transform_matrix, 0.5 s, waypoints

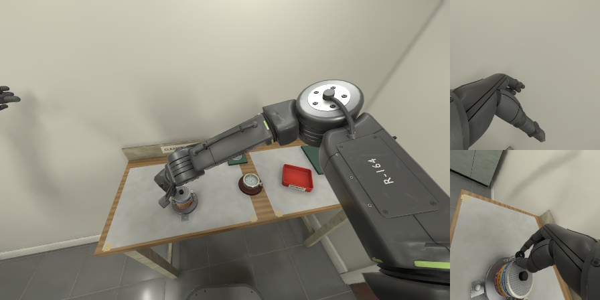R 399 169 83, 1 0 -100, 53 85 0, 5, tips 13 27 104, 13 52 106, 6 37 60, -8 34 54, -18 34 48. L 500 502 366, 79 -58 -22, -58 -81 3, 81, tips 13 10 103, 18 -89 104, 3 -90 105, -11 -90 102, -24 -88 86. Base. Camera 136 0 518, 72 -3 -69, -3 -100 0
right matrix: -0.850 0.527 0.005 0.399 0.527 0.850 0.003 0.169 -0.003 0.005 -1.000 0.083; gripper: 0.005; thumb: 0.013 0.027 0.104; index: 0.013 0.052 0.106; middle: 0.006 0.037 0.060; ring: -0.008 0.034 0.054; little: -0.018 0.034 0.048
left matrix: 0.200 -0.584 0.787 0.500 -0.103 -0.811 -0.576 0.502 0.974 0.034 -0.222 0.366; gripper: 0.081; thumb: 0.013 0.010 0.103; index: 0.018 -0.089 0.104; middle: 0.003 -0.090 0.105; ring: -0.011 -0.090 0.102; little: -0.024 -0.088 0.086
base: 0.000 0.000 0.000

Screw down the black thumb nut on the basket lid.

right matrix: -0.850 0.527 0.005 0.399 0.527 0.850 0.002 0.169 -0.003 0.005 -1.000 0.083; gripper: 0.009; thumb: 0.003 0.026 0.104; index: 0.024 0.052 0.106; ring: -0.008 0.034 0.055; little: -0.017 0.034 0.047
left matrix: 0.201 -0.584 0.786 0.500 -0.103 -0.811 -0.576 0.502 0.974 0.035 -0.223 0.366
